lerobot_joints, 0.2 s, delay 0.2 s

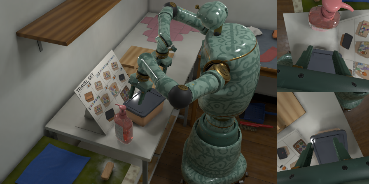R joints 127 -4 -97 97 140 -99 67, 387 87 997, 9 -5 -99, -88 47 -10, 50. L joints 134 63 -113 125 -129 109 -94, 467 320 990, 24 21 -95, 87 -47 12, 50. Torso joints 242. Base. Camera 210 1353 1898, 18 -76 -63, -98 -21 -2
{"right_j1.pos": 126.9, "right_j2.pos": -4.4, "right_j3.pos": -96.7, "right_j4.pos": 96.8, "right_j5.pos": 139.5, "right_j6.pos": -99.5, "right_j7.pos": 66.9, "right_grip.pos": 45, "left_j1.pos": 133.6, "left_j2.pos": 63.0, "left_j3.pos": -112.9, "left_j4.pos": 124.8, "left_j5.pos": -129.0, "left_j6.pos": 109.5, "left_j7.pos": -93.6, "left_grip.pos": 45, "t1.pos": 241.7, "forward.pos": 0.0, "left.pos": 0.0, "turn_left.pos": 0.0}

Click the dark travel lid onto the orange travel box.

{"right_j1.pos": 128.1, "right_j2.pos": -4.3, "right_j3.pos": -96.1, "right_j4.pos": 96.0, "right_j5.pos": 141.4, "right_j6.pos": -100.5, "right_j7.pos": 66.6, "right_grip.pos": 45, "left_j1.pos": 138.2, "left_j2.pos": 64.1, "left_j3.pos": -111.9, "left_j4.pos": 126.9, "left_j5.pos": -127.3, "left_j6.pos": 114.6, "left_j7.pos": -96.1, "left_grip.pos": 46, "t1.pos": 241.6, "forward.pos": -0.1, "left.pos": 0.1, "turn_left.pos": 0.0}
